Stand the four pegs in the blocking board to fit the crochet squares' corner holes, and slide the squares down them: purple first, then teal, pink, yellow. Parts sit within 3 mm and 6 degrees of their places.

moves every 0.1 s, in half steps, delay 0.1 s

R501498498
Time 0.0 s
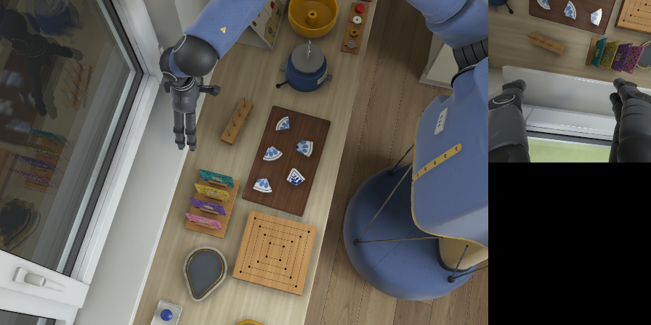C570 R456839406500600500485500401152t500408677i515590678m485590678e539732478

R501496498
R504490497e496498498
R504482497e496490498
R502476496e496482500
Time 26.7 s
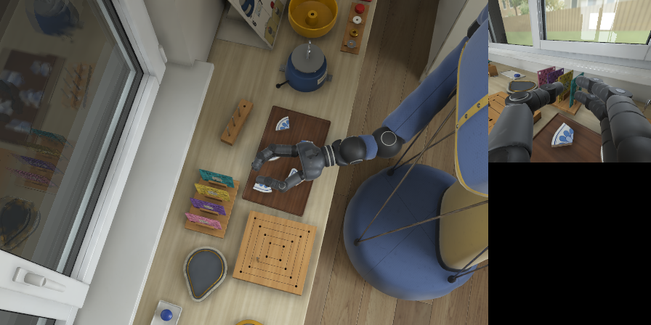C570 R501878380402507480480500598020t500478676i515520678m485520678e663854468

R490502621500508500500
R489504622500510500500
R488506620500510500500e512478556
R488508620500512500500e508478554
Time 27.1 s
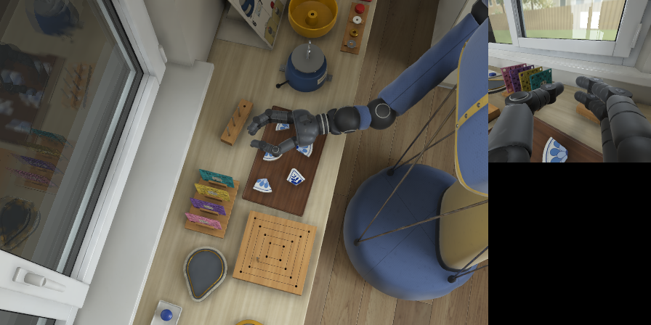C570 R498879408401508487487500599020t500478676i515520678m485520678e666849482

R488512606500512500500e507484539
R492518586500512500500e507490522
R495518554500510500500
R498514521
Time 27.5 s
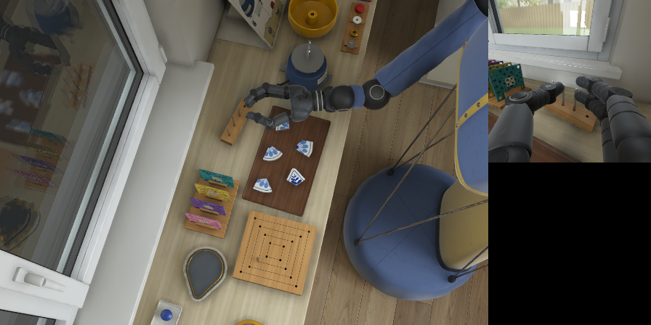C570 R495883431400508495495500600020t500478676i515520678m485520678e668845492

R502510501
R502504496
hold
hold
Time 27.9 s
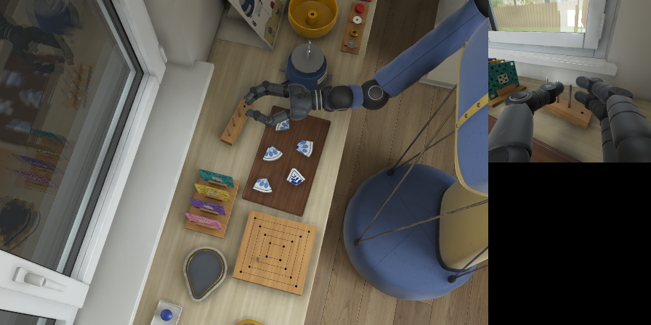C570 R495885431400508496496500600020t500478676i515520678m485520678e668846491

hold
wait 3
R491518500
R479536502501500503500
R470534501
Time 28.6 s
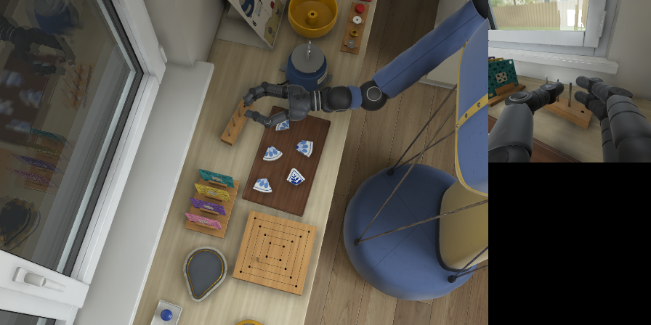C570 R493889431400507496496500600020t500478676i515520678m485520678e666847489

R471522499
R479510498
R485502499
R494498499
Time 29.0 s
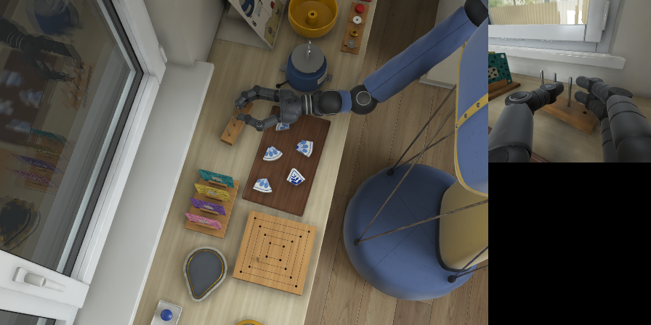C570 R487892431400506496496500600020t500478676i515520678m485520678e661849486

hold
hold
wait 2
Rt500505500i500495500m500495500
hold
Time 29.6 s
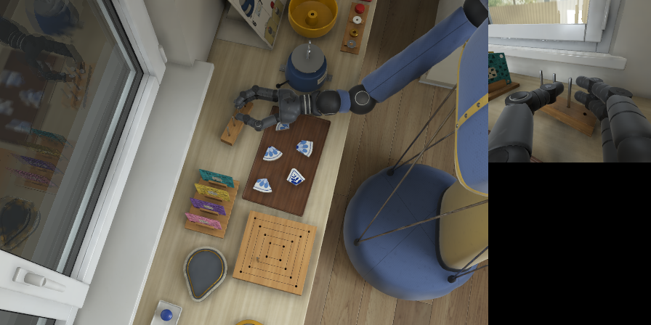C570 R487892431400507496496500600018t500479676i515520678m485520678e661849486

Rt500505500i500495500m500495500
Rt500505500i500495500m500495500
Rt500505500i500495500m500495500
Rt500505500i500495500m500495500
